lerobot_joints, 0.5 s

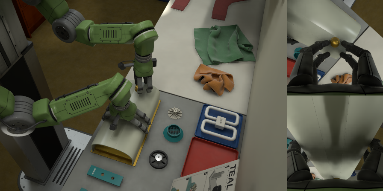R joints -32 -17 33 91 54 -125 -101, 362 32 825, 0 21 -98, -100 0 0, 126, tips 18 -85 139, 18 84 139, -18 83 141, -18 -83 140. L joints -5 -43 72 80 126 140 71, 376 172 887, -1 0 -100, -51 86 0, 29, tips 18 22 146, 18 -22 146, -18 -21 146, -18 21 146. Torso joints 742. Base. Camera 612 -515 1704, -20 60 -77, 94 34 2
{"right_j1.pos": -32.4, "right_j2.pos": -17.4, "right_j3.pos": 33.1, "right_j4.pos": 91.4, "right_j5.pos": 53.8, "right_j6.pos": -125.0, "right_j7.pos": -101.3, "right_grip.pos": 100, "right_thumb_x.pos": 18.3, "right_thumb_y.pos": -85.1, "right_thumb_z.pos": 139.4, "right_index_x.pos": 18.4, "right_index_y.pos": 84.0, "right_index_z.pos": 139.5, "right_middle_x.pos": -18.4, "right_middle_y.pos": 82.8, "right_middle_z.pos": 140.6, "right_ring_x.pos": -18.4, "right_ring_y.pos": -83.3, "right_ring_z.pos": 140.3, "left_j1.pos": -5.0, "left_j2.pos": -43.1, "left_j3.pos": 71.8, "left_j4.pos": 80.0, "left_j5.pos": 125.8, "left_j6.pos": 140.3, "left_j7.pos": 71.4, "left_grip.pos": 23, "left_thumb_x.pos": 18.4, "left_thumb_y.pos": 22.3, "left_thumb_z.pos": 146.4, "left_index_x.pos": 18.4, "left_index_y.pos": -22.3, "left_index_z.pos": 146.3, "left_middle_x.pos": -18.4, "left_middle_y.pos": -21.4, "left_middle_z.pos": 146.4, "left_ring_x.pos": -18.4, "left_ring_y.pos": 21.4, "left_ring_z.pos": 146.4, "t1.pos": 741.7, "forward.pos": 0.0, "left.pos": 0.0, "turn_left.pos": 0.0}

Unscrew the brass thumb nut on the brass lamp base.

{"right_j1.pos": -32.4, "right_j2.pos": -17.3, "right_j3.pos": 32.9, "right_j4.pos": 91.3, "right_j5.pos": 53.9, "right_j6.pos": -124.7, "right_j7.pos": -101.5, "right_grip.pos": 100, "right_thumb_x.pos": 18.3, "right_thumb_y.pos": -51.1, "right_thumb_z.pos": 148.4, "right_index_x.pos": 18.4, "right_index_y.pos": 26.5, "right_index_z.pos": 148.0, "right_middle_x.pos": -18.4, "right_middle_y.pos": 19.8, "right_middle_z.pos": 147.6, "right_ring_x.pos": -18.4, "right_ring_y.pos": -23.3, "right_ring_z.pos": 148.3, "left_j1.pos": -8.6, "left_j2.pos": -48.3, "left_j3.pos": 80.4, "left_j4.pos": 73.4, "left_j5.pos": 130.8, "left_j6.pos": 133.4, "left_j7.pos": 16.0, "left_grip.pos": 22, "left_thumb_x.pos": 18.5, "left_thumb_y.pos": 22.0, "left_thumb_z.pos": 146.4, "left_index_x.pos": 18.4, "left_index_y.pos": -22.7, "left_index_z.pos": 146.2, "left_middle_x.pos": -18.4, "left_middle_y.pos": -21.7, "left_middle_z.pos": 146.3, "left_ring_x.pos": -18.4, "left_ring_y.pos": 21.7, "left_ring_z.pos": 146.3, "t1.pos": 741.4, "forward.pos": -0.2, "left.pos": 0.2, "turn_left.pos": 0.0}
